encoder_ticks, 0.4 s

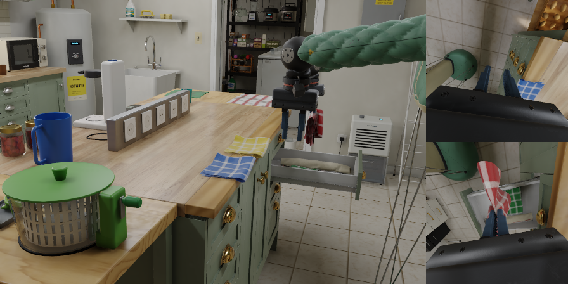R joints 53 68 -72 123 75 -87 -38, 561 -352 991, -13 0 -99, 99 3 -13, 4. L joints 74 95 -86 125 85 -80 -60, 509 574 1110, 0 0 -100, 100 0 0, 28. Torso joints 855. Base. Camera 348 1647 1400, 32 -90 -28, -94 -34 2
2649,2825,1227,3450,2903,1057,1613,4,2894,3134,1075,3466,3012,1140,1364,28,855,0,0,2048

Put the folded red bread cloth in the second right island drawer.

2612,2871,1218,3419,2901,1098,1546,0,2894,3133,1074,3465,3013,1140,1363,28,855,0,0,2048
